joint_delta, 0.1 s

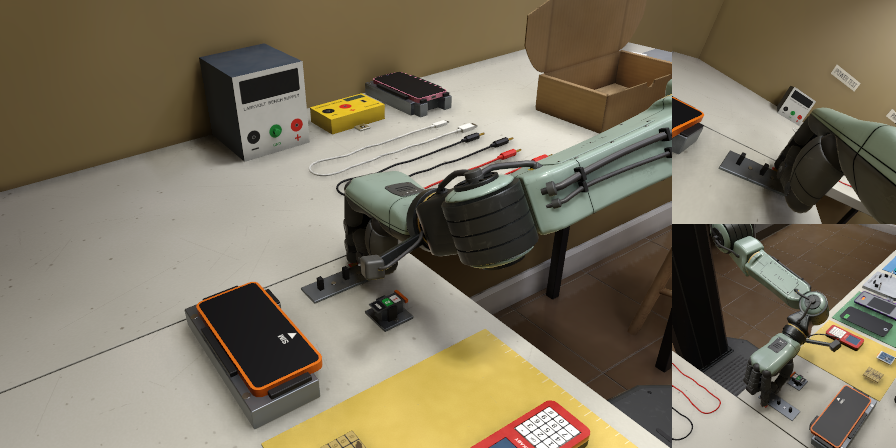R joints 3 18 63 -64 -83 102, 594 -243 18, 6 -45 -89, -8 -89 44, 0, tips 28 53 97, 23 57 149, 7 53 90, -13 48 80. Torso joints 738. Camera 893 336 461, -36 -77 -52, -89 46 -6

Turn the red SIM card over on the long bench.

R500500496501503504500t500500500i500501500m500500501r500500500
